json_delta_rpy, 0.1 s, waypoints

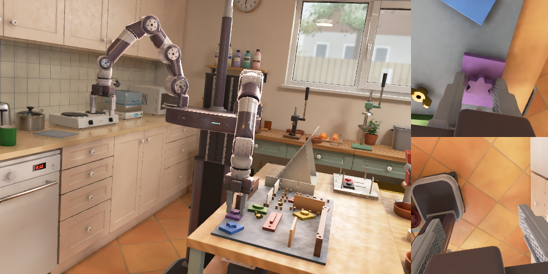R 323 -433 263, 0 0 -100, 0 -100 0, 94. L 544 310 31, 0 0 -100, -1 -100 0, 37. Base. Camera 1684 597 486, -92 -34 -18, -36 93 10

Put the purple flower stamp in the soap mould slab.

{"right": {"position": {"x": 0.1, "y": -0.4, "z": -0.2}, "rotation": {"roll": 0.0, "pitch": -0.1, "yaw": 0.0}}, "left": {"position": {"x": -0.2, "y": -0.1, "z": 0.0}, "grip": 0.00}, "base": {"forward": -0.5, "left": -0.3, "turn_left": 0.0}}
